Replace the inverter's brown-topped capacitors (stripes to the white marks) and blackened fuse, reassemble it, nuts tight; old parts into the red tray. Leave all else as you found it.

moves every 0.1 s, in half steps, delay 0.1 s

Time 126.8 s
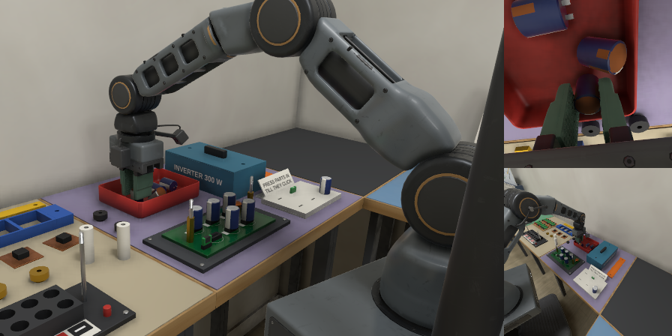C519 R450591456500600500581500441024e515503416

hold
hold
hold
hold
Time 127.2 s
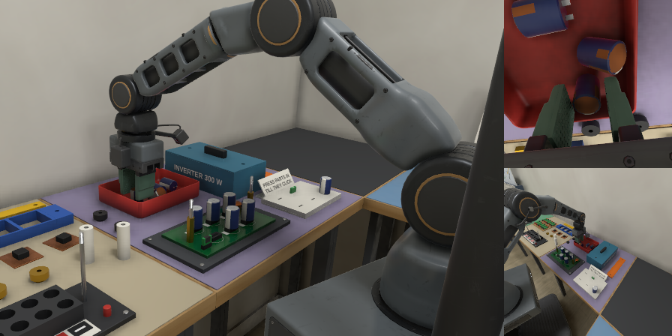C519 R450591456500600500581500441033e515503416

R500484500
R503464501
R519438504
R541428512
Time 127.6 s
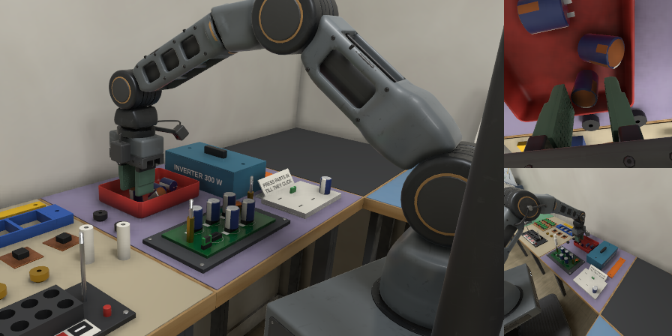C519 R450587456500600500581500441033e516502416

R571440524
R595464531
R609484535
R612498536
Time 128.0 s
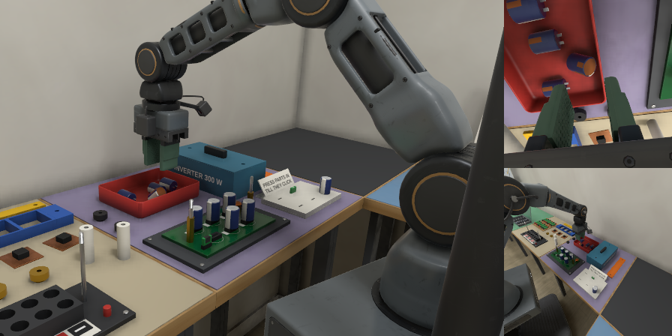C519 R463576460500600500581500441033e526492414

R612506536
R612508536
R612508536
R612508536502502499500
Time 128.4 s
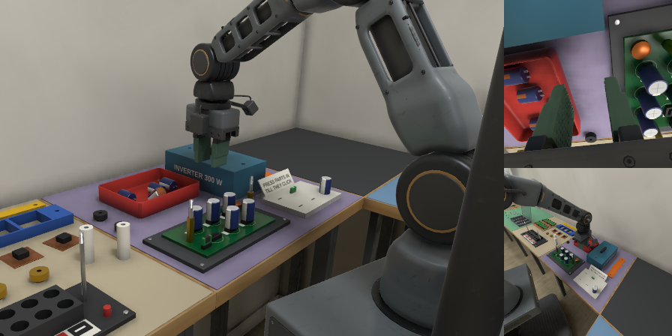C519 R487576468499600500581500441033e539485414

R612508536
R613508538
R610508537
R612506536
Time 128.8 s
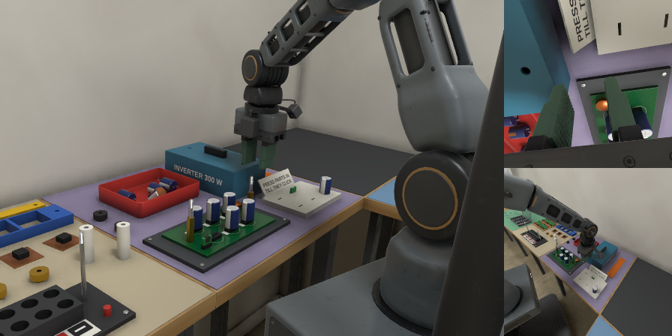C519 R511577476499600500580501440033e549481415

R615506537
R612508536499502498500
R602510535
R587510530
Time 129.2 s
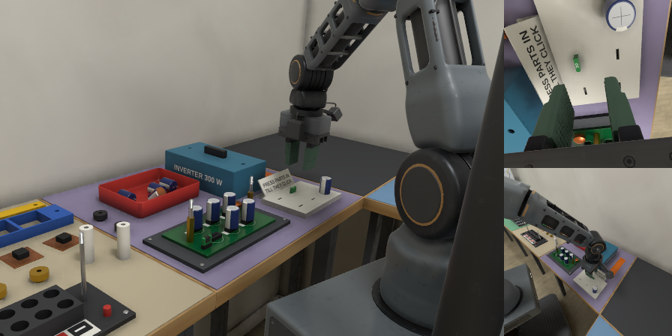C519 R531579483499600500580501440033e557480417

R558514521
R532518510
R512512504
hold
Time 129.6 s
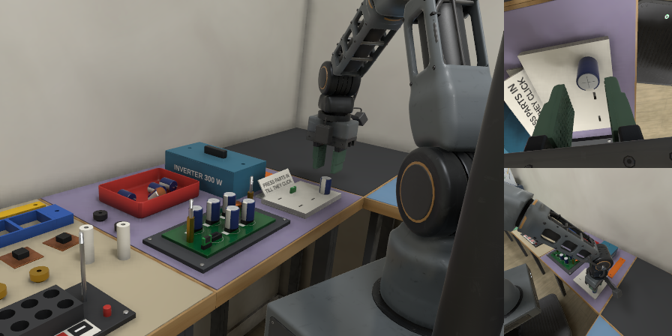C519 R547582488499600500580500440033e561482421

hold
hold
hold
R498510501
R496522500500498500500
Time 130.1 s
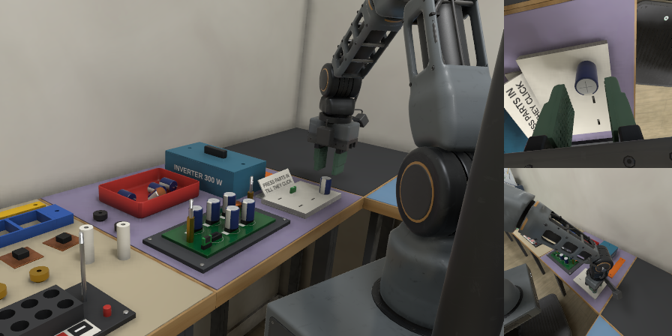C519 R548582488500600500580500440033e561482421

R496534500
R498538501
R500532500
R500522500
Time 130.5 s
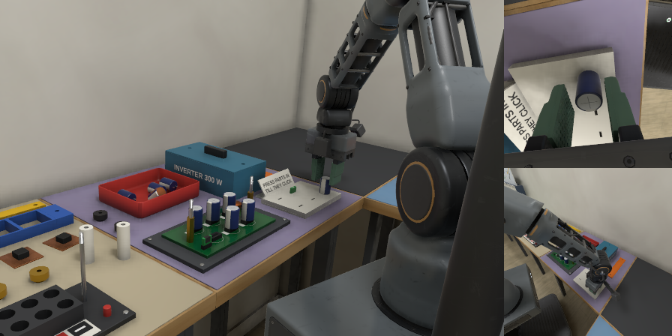C519 R547588488500600500580500440033e560484424

hold
hold
R500500500500500500467
hold
hold
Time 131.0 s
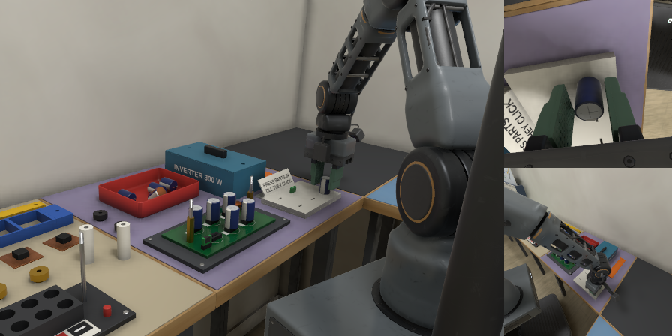C519 R547591488500600500580500440033e560485426

hold
hold
hold
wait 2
R499482498
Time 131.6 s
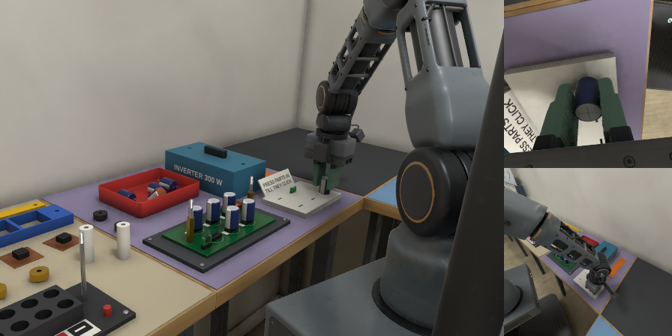C519 R547591488500600500580500440023e560485426

R493466493
R470458467
R445464438
R426466416
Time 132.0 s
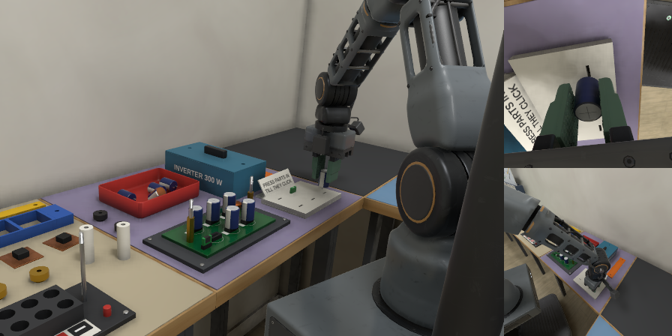C519 R545586486500600500580500440023e559482421

R419470409
R416470407
R416472407
R417472405
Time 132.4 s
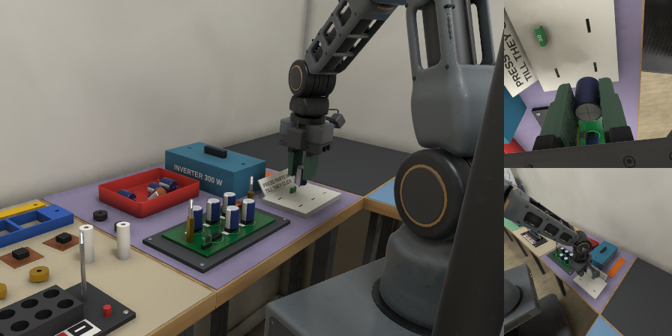C519 R529579467500600500580500440023e557476407

R416472404
R415474405
R415478405
R416490407
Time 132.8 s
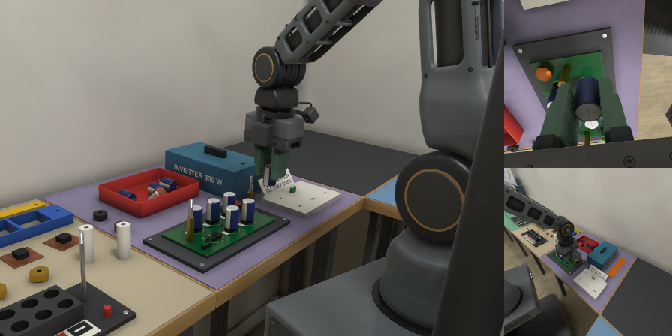C519 R511573447501600500580500440023e557474396

R416506407
R427532421498502501500
R442552437
R466552465
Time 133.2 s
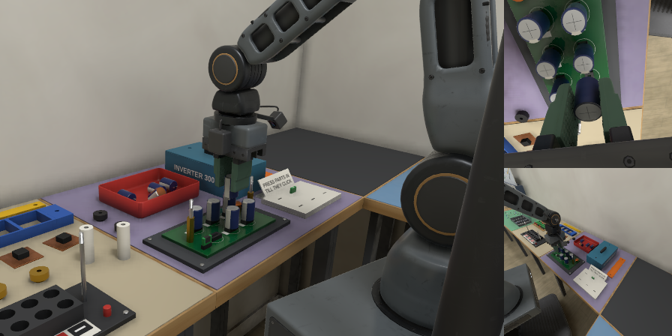C519 R495574428501600500580500440023e553474393

R486540485
R496522498
hold
hold
